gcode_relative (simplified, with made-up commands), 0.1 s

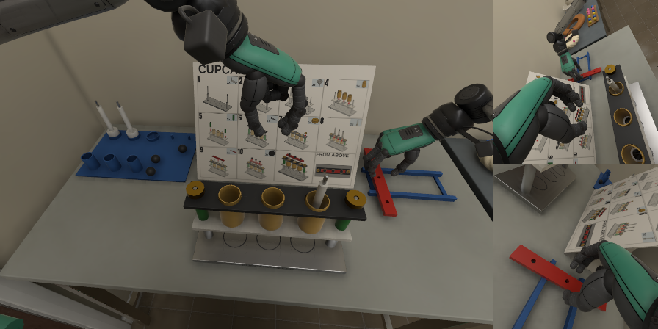R 572 -247 850, -1 0 -100, -9 100 0, 39, tips 15 20 124, 23 74 125, 7 73 125, -10 40 66, -21 40 59. L 410 35 1089, 1 -1 -100, -42 91 -2, 24, tips 14 -27 125, 24 -67 125, 7 -67 125, -10 -40 66, -21 -39 59. Base. Head 11 43. Camera 123 15 1322, 65 14 -75, 19 -98 -2

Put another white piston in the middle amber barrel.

T1 G91 G1 X0.0 Y0.0 Z0.0 A0.0 B0.0 C0.0 S38.4
T2 G91 G1 X10.4 Y21.1 Z-5.6 A0.1 B-0.1 C2.8 S24.5
